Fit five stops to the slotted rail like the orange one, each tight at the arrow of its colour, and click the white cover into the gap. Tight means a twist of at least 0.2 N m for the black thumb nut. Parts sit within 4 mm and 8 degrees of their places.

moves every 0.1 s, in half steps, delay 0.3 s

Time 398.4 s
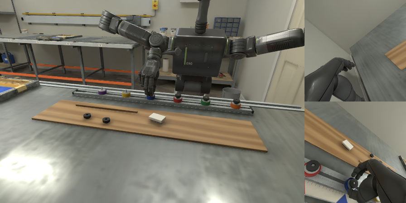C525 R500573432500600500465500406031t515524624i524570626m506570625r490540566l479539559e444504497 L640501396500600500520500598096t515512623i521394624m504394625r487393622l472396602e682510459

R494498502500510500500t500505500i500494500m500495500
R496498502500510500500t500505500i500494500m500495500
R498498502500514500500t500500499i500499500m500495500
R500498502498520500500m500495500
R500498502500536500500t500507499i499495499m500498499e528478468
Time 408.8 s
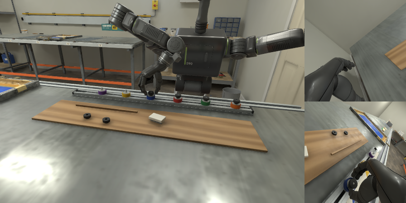C525 R499573432500600501404500470031t513523624i524569625m507570625r491540562l478539555e459499480 L640501396499600500520500598096t515512623i521394624m504394625r487393622l472396602e682509459

Rl500500502
Rr499500501
R500498502
hold
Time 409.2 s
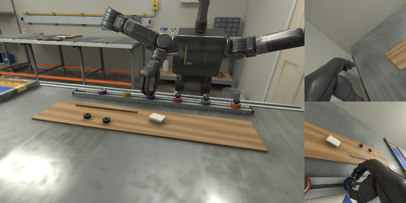C525 R499573433499600500437500422030t515524624i524569625m506570625r491540565l478539558e449502490 L640501396500600500520500598096t515512623i521394624m504394625r487393622l472396602e682509459

Rt500505500i500495500m500495500
R498498502500506500500
R500498500500510500500t500505500i500495500m500495500
R500498500500510500500t500505500i500495500m500495500e511490491
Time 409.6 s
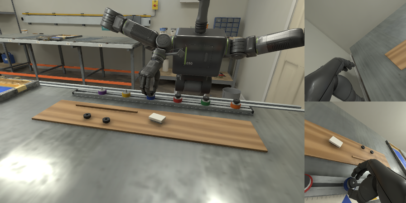C525 R499573432500600500437500422030t515524624i524569625m506570625r490540566l478539559e449502490 L640502396499600500520500598096t515512623i521394624m504394625r487393622l472396602e682509459

R500498502500512500500t501500500i500495500m500495500
R500498502500516500500i500499500m500495500
R500498502500526500500t501507498i499497499m500498499
R498500502500544500500t502519494i498492497m500493496r500501498l501500498
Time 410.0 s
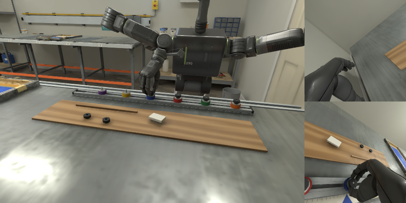C525 R499573432500600500433500426020t514528625i524564626m506563625r490540566l478539559e451500488 L640502396500600500520500598096t515512623i521394624m504394625r487393622l472396602e682510459

R500498502500556500500t503529490i498487495m500489494r500500497
R498498502500562500500t505530489i498486495m499487494l501500497
R498498500500562500500t508529490r500500497e539492463
R498498502500562500500t511528490m499485493r500500497l501500498
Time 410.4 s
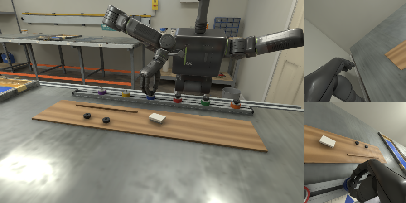C525 R499573432500600500417500444018t512529624i524562625m506562625r490540565l479539558e456499482 L640501396500600500520500598096t515512623i521394624m504394625r487393622l472396602e682510459

R498496502500562500500t514528490l500500498
R496498502500562500500t515528490r500500497l500500498
R496498502500548500500
R496498504500526500500t515528489i497490496r500501497l500501498
